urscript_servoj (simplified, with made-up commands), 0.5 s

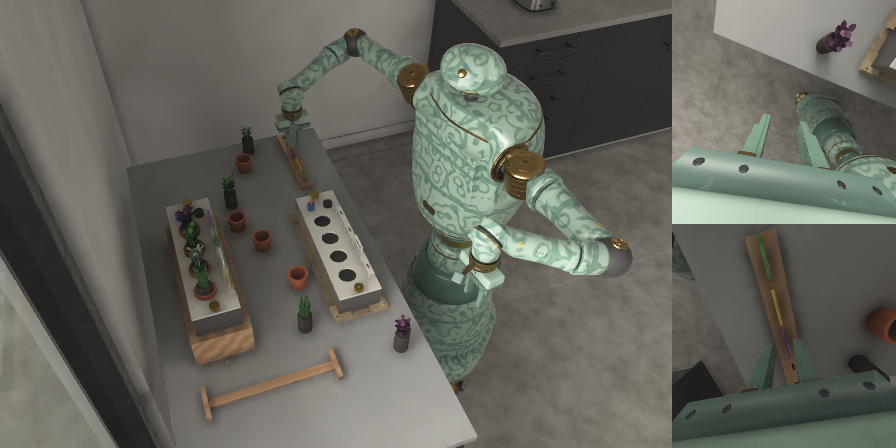R joints 71 90 -80 106 -121 90 -90, 362 -502 89, 0 0 -100, 98 -18 0, 26. L joints 82 90 -62 126 144 -128 -100, 330 408 242, -1 0 -100, -5 -100 0, 38. Torso joints 351. Base. Camera 1076 1020 1438, -35 -60 -72, -87 50 0
right: servoj([1.2377, 1.5696, -1.3957, 1.8491, -2.1082, 1.5665, -1.5625])
right: rq_move(195)
left: servoj([1.4365, 1.5639, -1.0737, 2.1953, 2.5203, -2.2363, -1.7457])
left: rq_move(168)
set_torso([0.351])
set_base([0.000, 0.000, 0.0000])

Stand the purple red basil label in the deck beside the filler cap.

right: servoj([1.2125, 1.5675, -1.4107, 1.7954, -2.0923, 1.5191, -1.5932])
left: servoj([1.4365, 1.5633, -1.0737, 2.1954, 2.5205, -2.2374, -1.7444])
